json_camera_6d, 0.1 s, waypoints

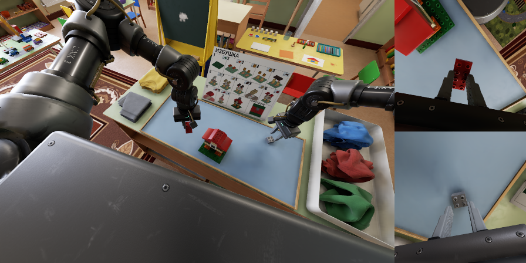R 392 19 663, 0 50 87, -21 -85 48, 30. L -43 -29 638, 0 49 87, -99 11 -6, 25. Base. Camera 660, 0 -49 -87
{"right": {"position": [0.392, 0.019, 0.663], "rotation": [-0.978, 0.183, -0.104, -0.210, -0.849, 0.484], "gripper": 0.030}, "left": {"position": [-0.043, -0.029, 0.638], "rotation": [0.127, 0.865, -0.486, -0.992, 0.111, -0.061], "gripper": 0.025}, "base": [0.000, 0.000, 0.000]}

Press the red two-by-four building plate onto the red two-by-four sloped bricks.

{"right": {"position": [0.392, 0.019, 0.663], "rotation": [-0.980, 0.174, -0.094, -0.198, -0.853, 0.483], "gripper": 0.030}, "left": {"position": [-0.002, -0.026, 0.598], "rotation": [-0.100, 0.867, -0.488, -0.995, -0.086, 0.051], "gripper": 0.015}, "base": [0.000, 0.000, 0.001]}
